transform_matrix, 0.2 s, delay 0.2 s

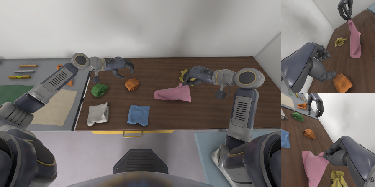R 455 -229 1010, 20 21 -96, 66 69 29, 0, tips 14 50 123, 22 50 125, 3 52 127, -13 47 122, -27 49 109. L 535 74 992, 16 -40 -90, -34 84 -43, 45, tips 15 -17 124, 21 -77 125, 4 -77 125, -12 -77 122, -28 -79 109. Base. Head 0 57. Camera 103 0 1470, 54 0 -84, 0 -100 0
right matrix: -0.721 0.662 0.202 0.455 0.693 0.689 0.215 -0.229 0.003 0.295 -0.956 1.010; gripper: 0.000; thumb: 0.014 0.050 0.123; index: 0.022 0.050 0.125; middle: 0.003 0.052 0.127; ring: -0.013 0.047 0.122; little: -0.027 0.049 0.109
left matrix: -0.927 -0.340 0.160 0.535 -0.376 0.835 -0.402 0.074 0.003 -0.432 -0.902 0.992; gripper: 0.045; thumb: 0.015 -0.017 0.124; index: 0.021 -0.077 0.125; middle: 0.004 -0.077 0.125; ring: -0.012 -0.077 0.122; little: -0.028 -0.079 0.109
base: 0.000 0.000 0.000
head: -0.001 1.001

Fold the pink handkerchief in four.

right matrix: -0.722 0.663 0.200 0.438 0.692 0.689 0.214 -0.243 0.004 0.293 -0.956 0.994; thumb: 0.020 0.082 0.102; index: 0.019 0.028 0.114; middle: 0.005 0.037 0.119
left matrix: -0.926 -0.341 0.160 0.535 -0.377 0.835 -0.402 0.062 0.003 -0.433 -0.902 0.989; gripper: 0.046; thumb: 0.015 -0.016 0.124
